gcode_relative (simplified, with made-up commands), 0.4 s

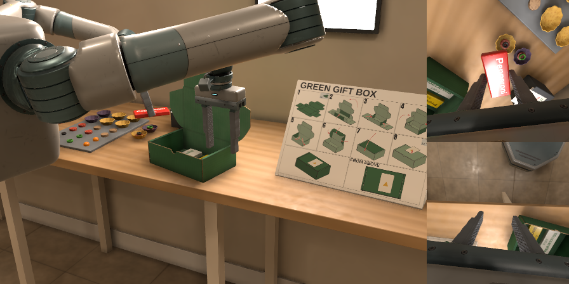R 557 -163 151, 3 0 -100, -17 99 0, 68. L 695 318 120, 25 -6 -97, 50 86 8, 54. Base. Camera -304 -971 633, 66 65 -37, 69 -72 -3

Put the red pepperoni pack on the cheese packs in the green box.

T2 G91 G1 X-44.4 Y-89.7 Z-0.6 A-0.3 B0.1 C12.1 S51.1
